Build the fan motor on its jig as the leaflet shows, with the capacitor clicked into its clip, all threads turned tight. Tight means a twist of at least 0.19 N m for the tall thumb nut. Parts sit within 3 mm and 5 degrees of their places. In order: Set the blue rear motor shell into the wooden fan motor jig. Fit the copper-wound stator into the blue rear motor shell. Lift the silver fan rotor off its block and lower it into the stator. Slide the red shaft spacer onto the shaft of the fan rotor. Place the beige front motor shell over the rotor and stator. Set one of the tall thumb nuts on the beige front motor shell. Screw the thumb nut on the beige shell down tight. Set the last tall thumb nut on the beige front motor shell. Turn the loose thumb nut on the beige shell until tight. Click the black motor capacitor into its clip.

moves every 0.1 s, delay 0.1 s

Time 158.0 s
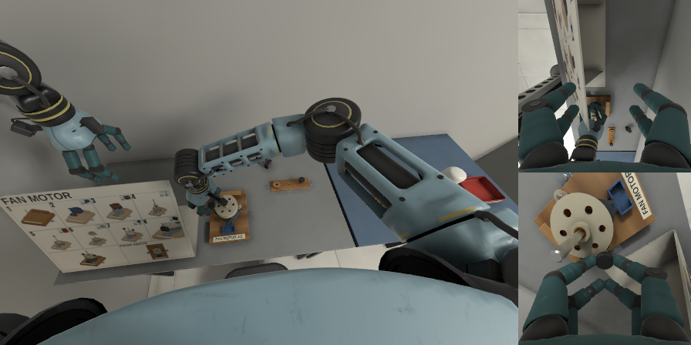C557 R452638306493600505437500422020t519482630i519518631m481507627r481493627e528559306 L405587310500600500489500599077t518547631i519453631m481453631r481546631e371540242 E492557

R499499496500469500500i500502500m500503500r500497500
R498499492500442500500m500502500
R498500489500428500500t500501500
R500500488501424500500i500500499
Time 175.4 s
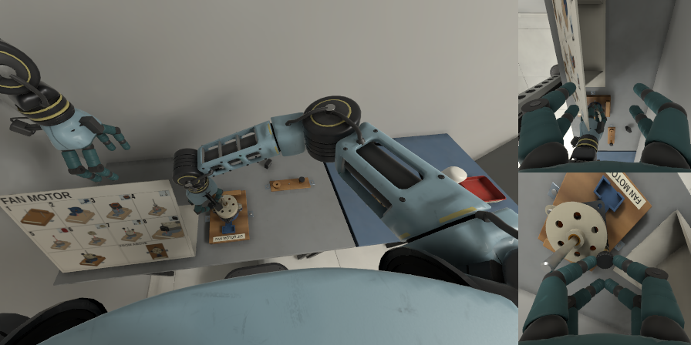C557 R452638306494600506430500429019t518483630i519518630m481506627r481493627e528558306 L405586310500600500489500599077t518547631i519453631m481453631r481546631e371540242 E492557

hold
Rt500504499i500492498m500498499r500502499
R501499500500499501500t499500500i500501500m500499500r500499500
R500499498500486500500t500498500i500502500m500502500r500498500
R498499495500462500500t500497500i500503500m500503500r500497500
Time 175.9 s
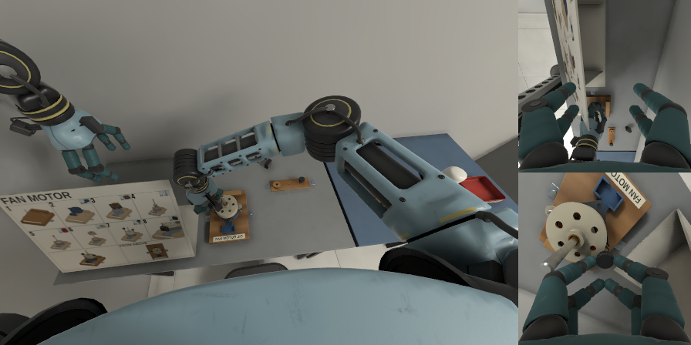C557 R452638306494600506431500427022t518482630i519520631m481507628r481492628e528558306 L405586310500600500489500599077t518547631i519453631m481453631r481546631e371540242 E492557

R497499491500440500500m500503500
R498499488500428500500t500499500
R500499487500424500500t500501500
R502500488500423500500t501500500i500499500m500508502r500493502
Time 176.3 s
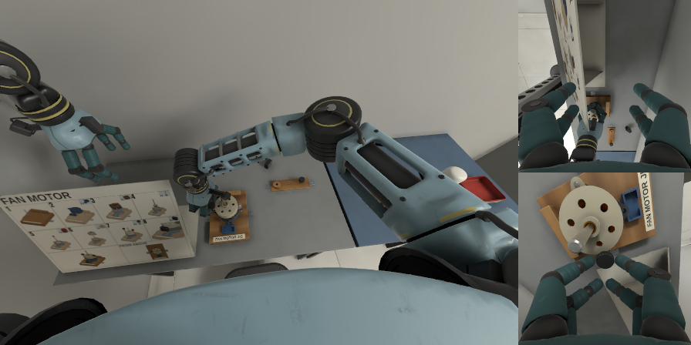C558 R451638303491600501496500400026t518480630i519522631m481509628r481490627e528559306 L405586310500600500489500599077t518547631i519453631m481453631r481546631e371540242 E492557

R504500488500422500500m500510503r500491503
R506500489500422500500
R507499491500435500500t500503501i500496500m500502502r500498502
R505499494500458500500i500496500
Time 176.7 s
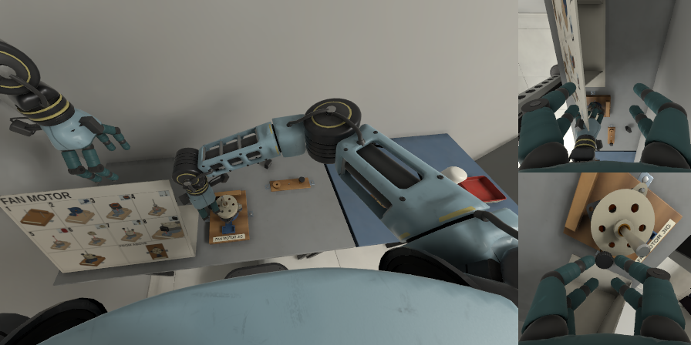C558 R452638300494600494573500432025t519480630i519521631m481518630r481482630e528560306 L405586310500600500489500599077t518547631i519453631m481453631r481546631e371540242 E492557

R502499498500493500500i500496501
R498500502500530500500t500501499i500497499m500497499r500502499
R496500506500557500500t500505497i500491497m500492497r500508497e497497499
R496500508500572500500t500509496i500486494m500488495r500512495e496495499
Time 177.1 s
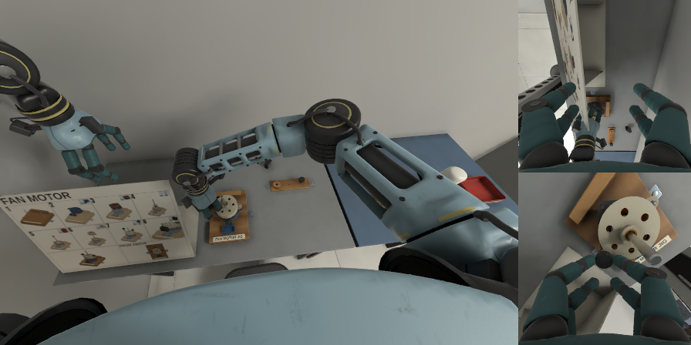C558 R452638300494600494570500429022t519481631i519518631m481516631r481484630e528560306 L405586310500600500489500599077t518547631i519453631m481453631r481546631e371540242 E492557

R497499510500577501500i500488495
R500499511500578501500t500510497i500486495m500492497r500508497
R502498511500579501500
R505499511500579500500
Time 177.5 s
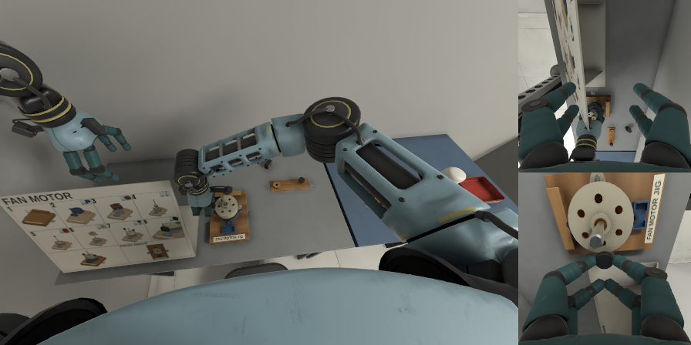C557 R451639304491600501481500402019t518482630i519518631m481506627r481493627e528559306 L405587310500600500489500599077t518547631i519453631m481453631r481546631e371540242 E492557

R505499508500566500500t500504499i500493498m500498500r500502500
R504499505500541500500t500499500i500499500m500501500r500500499
R502499500501506500500t500497500i500502500m500502500r500498500
R499499496500469500500t500497500m500503500r500497500
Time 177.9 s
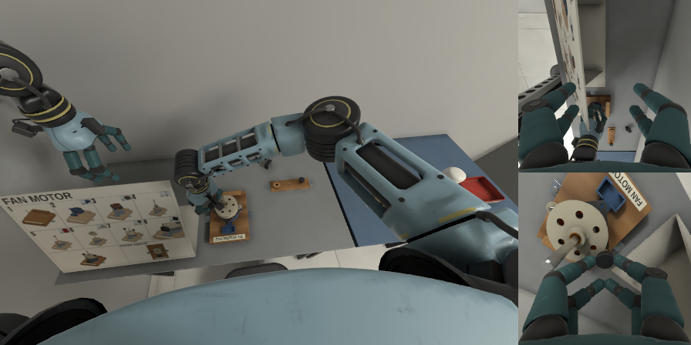C557 R452639306494600506432500427022t518481630i519519631m481507628r481493627e528558306 L405587310500600500489500599077t518547631i519453631m481453631r481546631e371540242 E492557

R497499492500442500500i500501499
R497499489500428500500t500501500
R499499488500424500500t500501500
R502499487500423500500
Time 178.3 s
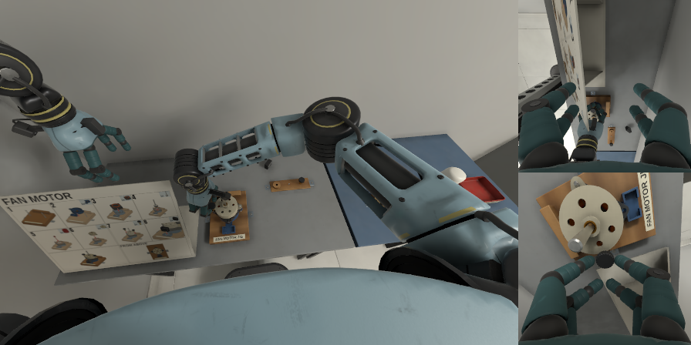C558 R451638303492600500497500400024t518480630i519521631m481510628r481490627e528559306 L405587310500600500489500599077t518547631i519453631m481453631r481546631e371540242 E492557

R505500488500422500500m500505501r500496501
R507500489500422500500m500506501r500495501
R507500491500435500500t500503501i500497501m500506504r500494504
R505499494500458500500m500504503r500496503
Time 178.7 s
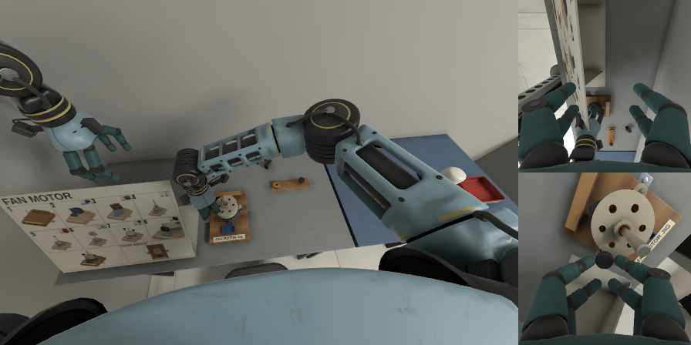C558 R452639300495600494573500432024t518480631i519520630m481514629r481486629e528560306 L405587310500600500489500599077t518547631i519453631m481453631r481546631e371540242 E492557

R502499498500493501500t500499500i500497500m500502502
R498499502500530501500t500502499m500499500r500501500
R496500506500557501500t500506497i500492497m500493497r500507497
R496500508500572500500t500510497i500488495m500487495r500512495
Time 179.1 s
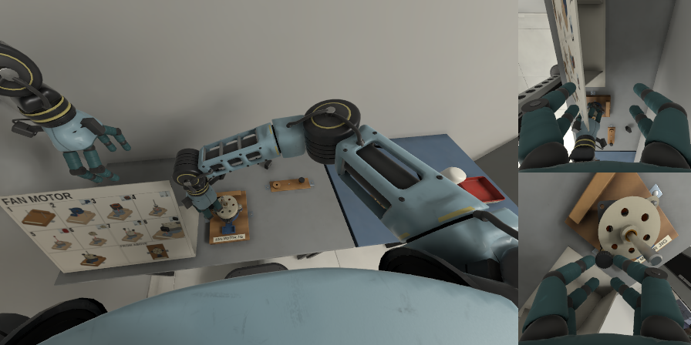C558 R452638300493600495563500422022t518481631i519519631m481515630r481485630e528560306 L405587310500600500489500599077t518547631i519453631m481453631r481546631e370540242 E492557

R497500510500577500500t500510497i500486495m500488495r500512495
R499499510500578500500
R502499510500579500500i500486495e498495500
R504499510500579501500r500504499e498494500
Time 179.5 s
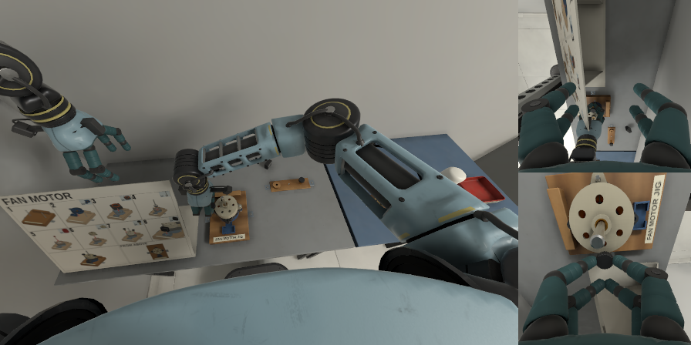C557 R451638304492600502481500402019t518483630i519518631m481507627r481494627e528559306 L405587310500600500489500599077t518547631i519453631m481453631r481546631e370540242 E492557

R505499508500566501500t501509497
R504499505500542500500
R503499502500520500500
hold
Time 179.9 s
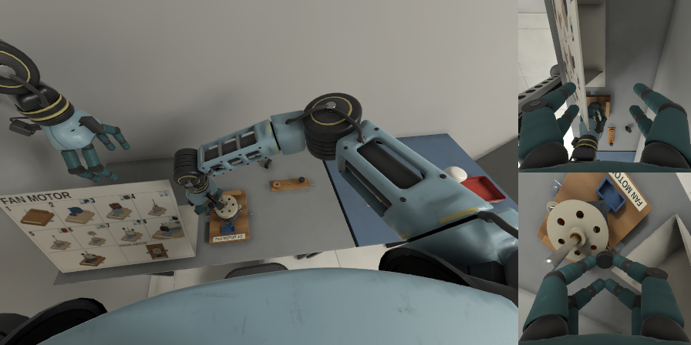C557 R452638306494600506431500428019t518483630i519518631m481507627r481494627e527557306 L405586310500600500489500599077t518547631i519453631m481453631r481546631e371540242 E492557

R501499500
hold
Rt500507498i500489497m500497499r500503499
R501499500500500500500t500502500i500496499m500499500r500501500
R501499499500495500500t500499500i500501500m500501500r500499500
R499499496500475500500t500497500i500503500m500503500r500497500
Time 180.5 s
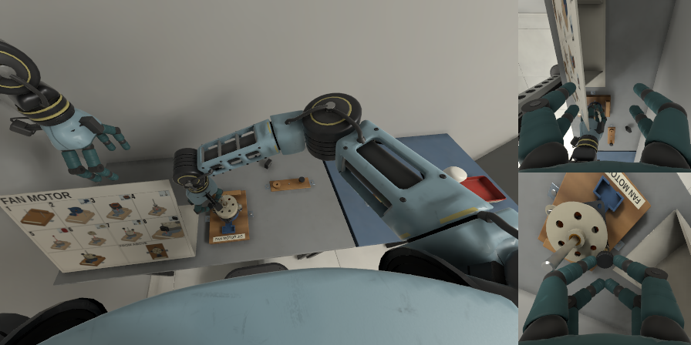C557 R452638306494600506431500428021t518482631i519519631m481507628r481493628e527557306 L405586310500600500489500599077t518547631i519453631m481453631r481546631e371540242 E492557

R497500493500451500500t500497500m500503500r500497500
R497500490500433500500r500497500
R499500488500425500500t501500500m500506501r500493501
R501499487500423500500m500506501
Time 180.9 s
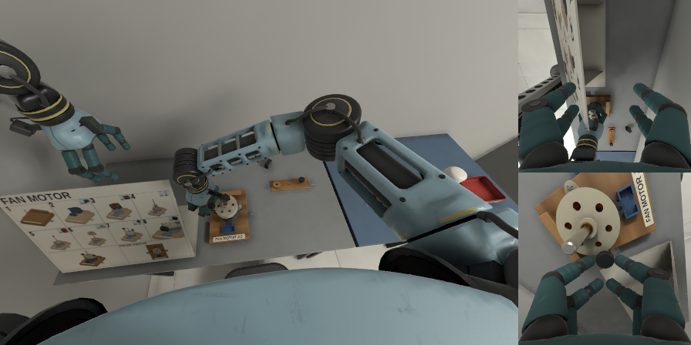C558 R451638304492600502476500403026t518479631i519521631m481510628r481490628e528558306 L405586310500600500489500599077t518547631i519453631m481453631r481546631e371540242 E492557

R504499488500422500500t501500500m500508502r500492502
R506499489500422500500t500499500m500507502r500493502
R507500490500426501500t500504500i500495500m500500502r500500502
R506500493500446501500m500499501
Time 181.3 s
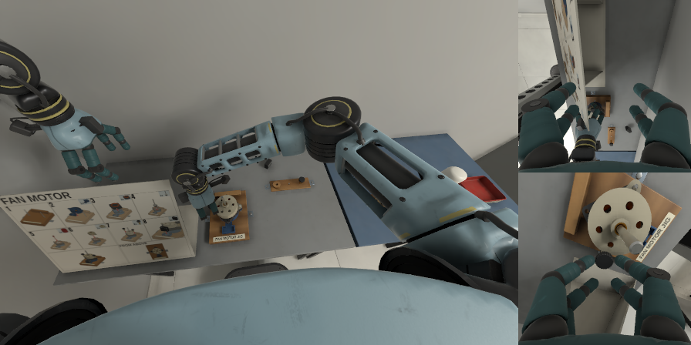C558 R452638300494600495559500419026t519479631i519521631m481518630r481482630e528559306 L405586310500600500489500599077t518547631i519453631m481453631r481546631e371540242 E492557

Rm500498501r500503501
Rt500501500i500499500m500501501r500499501
R501499498500497500500t500509497i500486495m500488496r500512496
Rt500518492i500473487m500475488r500524487
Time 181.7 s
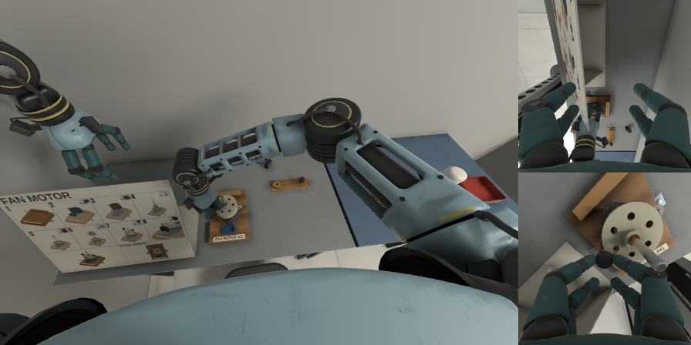C558 R453638299495600493584500446021t519481631i519518631m481515631r481485631e528559306 L405586310500600500489500599077t518547631i519453631m481453631r481546631e371540242 E492557

R501499499500503500500t500524488i500465480m500468480r500532480
R499499500500517500500m500476485r500523485
R498499502500532500500t500524489i500465480m500478486r500522486
R497499504500545500500
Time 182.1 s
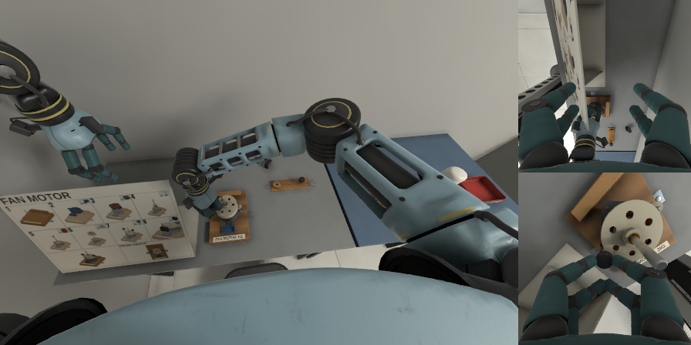C558 R452638299494600493575500434018t519483630i519517631m481505627r481495626e528559306 L405586310500600500489500599077t518547631i519453631m481453631r481546631e371540242 E492557

R497499505501550500500
R498499506501552500500
R499498506501550500500
R500498504500537501500
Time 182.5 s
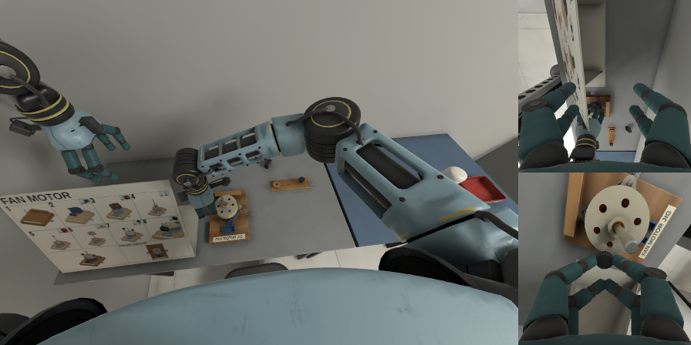C558 R451638301492600497535500406018t518483630i519517631m481505627r481495626e528559306 L405586310500600500489500599077t518547631i519453631m481453631r481546631e371540242 E492557

hold
hold
hold
R501499499
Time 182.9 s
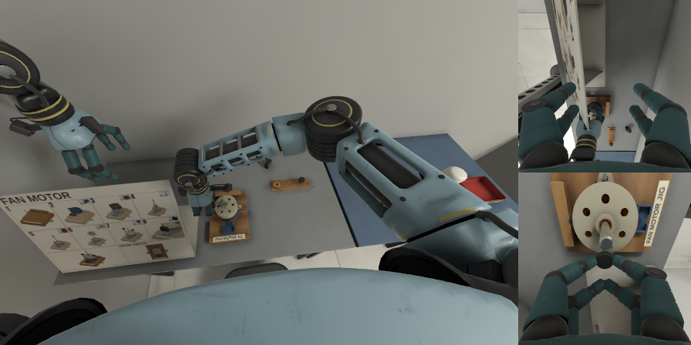C558 R451638302491600499512500401018t518483630i519517631m481505627r481495626e528559306 L405586310500600500489500599077t518547631i519453631m481453631r481546631e371540242 E492557

hold
R501499501500510500500
R501499503500526500500
R501499505500541500500
R502499506500549500500
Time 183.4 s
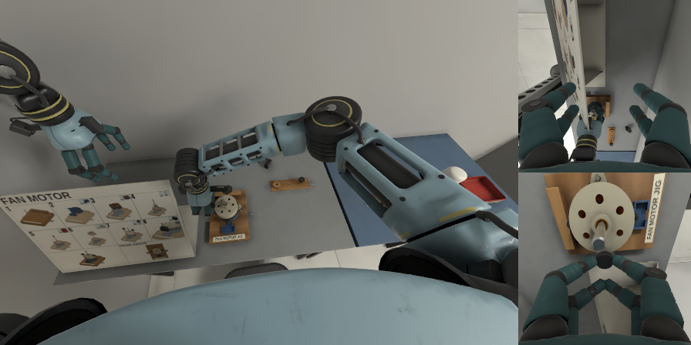C558 R451638303491600500497500400018t518483630i519517631m481505627r481495626e528559306 L405586310500600500489500599077t518547631i519453631m481453631r481546631e371540242 E492557

R503499507500552500500
R505499507500553500500e495495499
R504499505500545500500e496495499
R502498504501529500500e497497499
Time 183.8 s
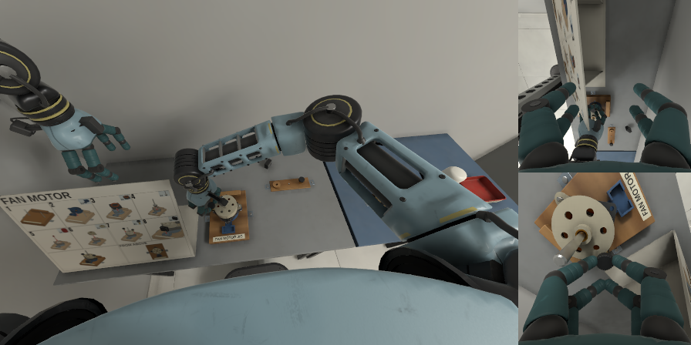C557 R452638305493600504444500417017t518484630i519517631m481505627r481495626e528558306 L405586310500600500489500599077t518547631i519453631m481453631r481546631e370540242 E492557

Re497500499
hold
hold
hold
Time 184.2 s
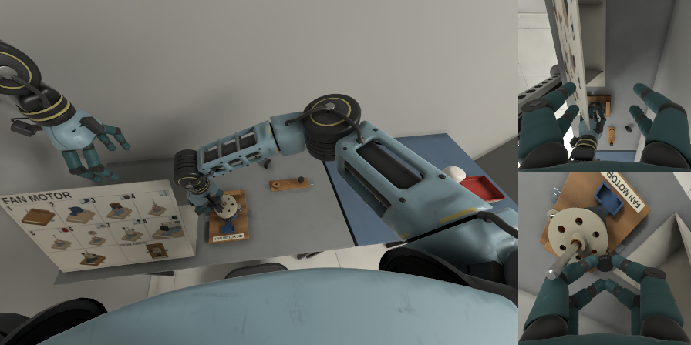C557 R452638306494600506430500429015t519485630i519516631m481505627r481495626e527558307 L405586310500600500489500599077t518547631i519453631m481453631r481546631e370540243 E492557

R497499504500501501500t500516493i499473486m500483490r500517490
Rt500506498i500490496m500494497r500506497
Rt500499500i500501500m500501500r500499500
Rt500497500i500503500m500503500r500497500
Rt500496500i500504500m500505500r500495500
Rt499494500i500504500m500511502r500489502
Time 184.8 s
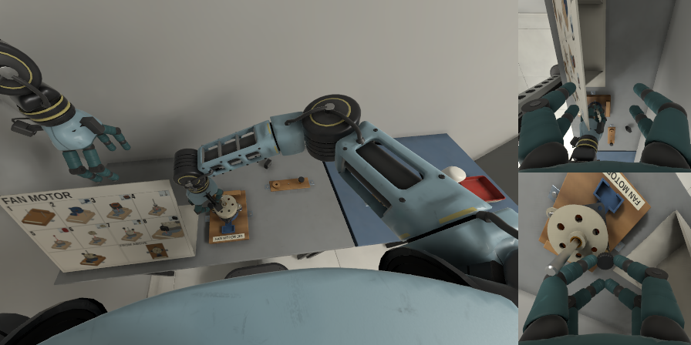C557 R452638306494600506429500429023t519482630i519520631m481508627r481493627e527558306 L405587310500600500489500599077t518547631i519453631m481453631r481546631e370540242 E492557

R502499498t499494500i500504499m500512503r500488503
Rt499497501i500502500m500511503r500489503
R503497498500499500500m500507502r500492502
R503486499500493500500i500499500m500505501
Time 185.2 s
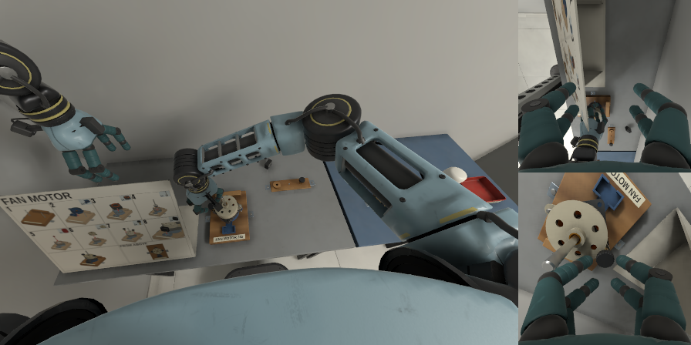C557 R452638306494600506429500429032t518476631i519524631m481519630r481481630e528557306 L405587310500600500489500599077t518547631i519453631m481453631r481546631e371540242 E492557

R504474500500486500500m500503501r500497501
R507464502500480500500
R512462502500477500500
R518464504500475500500
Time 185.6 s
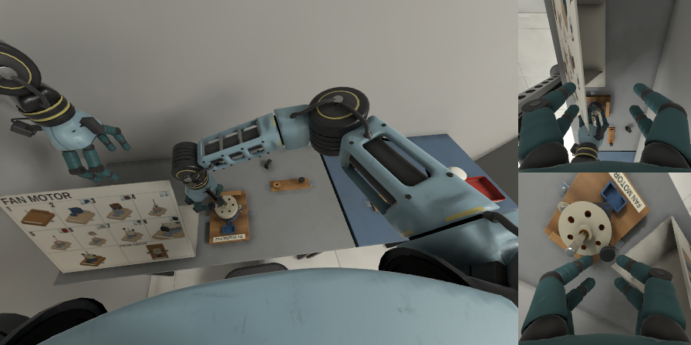C558 R453630306493600505441500419030t518477631i519523631m481523631r481478631e532552307 L405587310500600500489500599077t518547631i519453631m481453631r481546631e371540242 E492557

R523468505500475500500t500499500i500501500m500502500r500498500
R528473507500474500500
R532478509500475499500
R538484511500475499500
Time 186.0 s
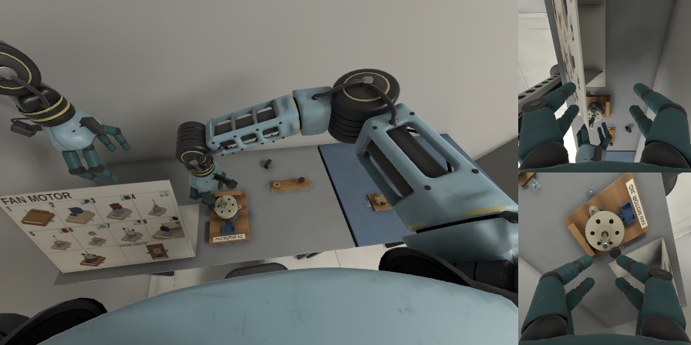C557 R460620309491600503467500406032t518476631i519524631m481524631r481476631e541547310 L405587310500600500489500599077t518547631i519453631m481453631r481546631e371540242 E492557

R542488512500475499500
R546493513500475500500
R549496513500474500500
R550500514500474500500
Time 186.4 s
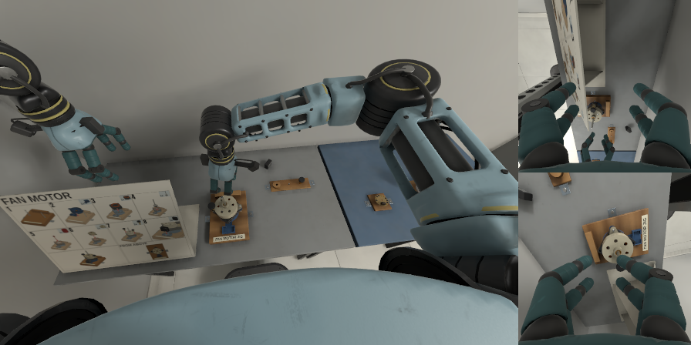C558 R474616313491600501495500400032t518476631i519524631m481525631r481476631e556546311 L405587310500600500489500599077t518547631i519453631m481453631r481546631e370540242 E492557

R550502514500474499500
R550506514500475499500
R549508514500475499500
R549511514500475499500
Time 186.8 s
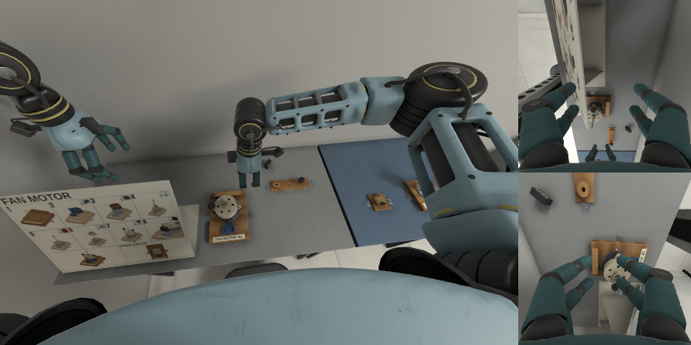C558 R490617318491600498524500403032t518476631i519524631m481525631r481476631e571547309 L405587310500600500489500599077t518547631i519453631m481453631r481546631e370540242 E492557

R548513514500475499500
R548516513500475499500
R547518513500474500500e532506486
R547520513500474500500e528505486
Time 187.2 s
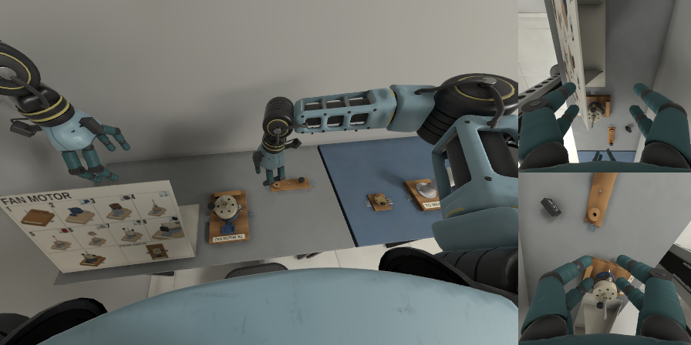C558 R505622322492600496550500413032t518476631i519524631m481525631r481476631e582549304 L405587310500600500489500599077t518547631i519453631m481453631r481546631e370540242 E492557

R546522513500474500500
R546524513500475499500
R546524513501475499500
R545526513501475500500
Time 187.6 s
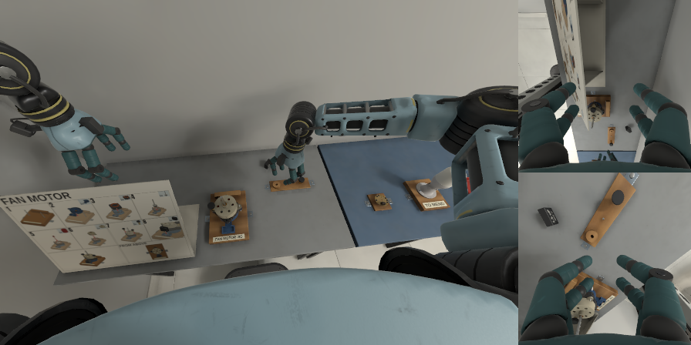C558 R518628326494600493570500429032t518476631i519524631m481525631r481476631e589551301 L405586310500600500489500599077t518547631i519453631m481453631r481546631e370540242 E492557

R544528512501475500500
R538531510500478500500
R531531508500482499500
R519527505
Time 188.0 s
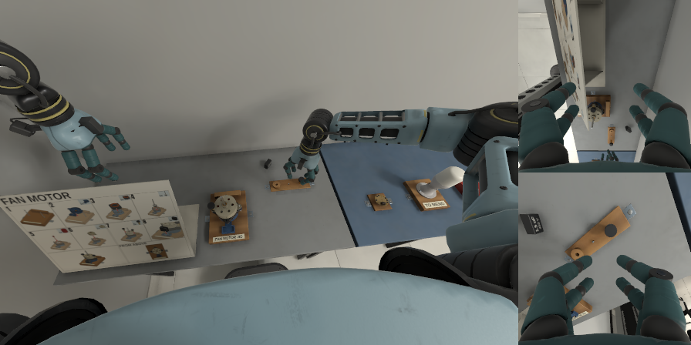C557 R534638331495600492588500453032t518476631i519524631m481525631r481476631e595555296 L405586310500600500489500599077t518547631i519453631m481453631r481546631e370540242 E492557

R510520502
R503511500501498500500
R500505499
R500502499
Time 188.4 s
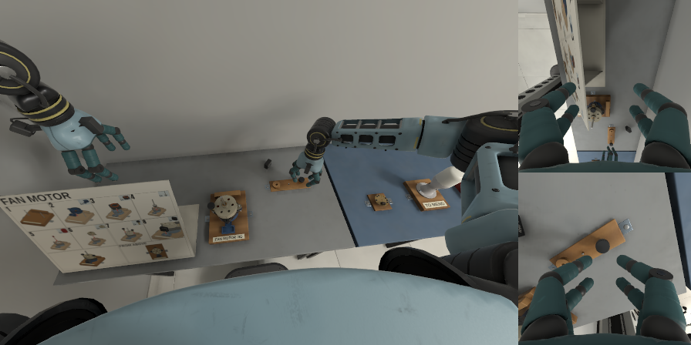C558 R537645332497600491591499459032t518476631i519524631m481525631r481476631e595557296 L405586310500600500489500599077t518547631i519453631m481453631r481546631e370540242 E492557

hold
hold
R500500499
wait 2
R501505501
